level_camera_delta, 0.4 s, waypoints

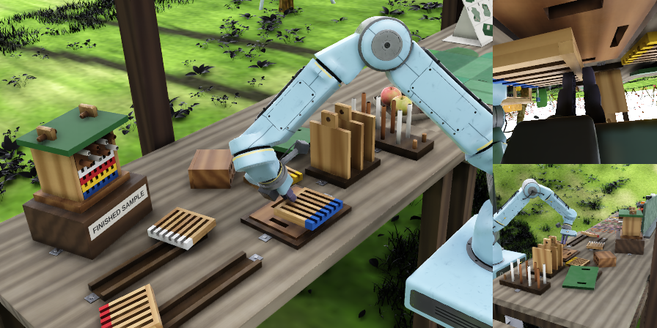R 46 692 1125, 38 83 41, -74 1 67, 9. Base. Camera 771, -4 47 88, 100 8 0

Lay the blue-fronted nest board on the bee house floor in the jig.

R512509526500505499491 B500500500
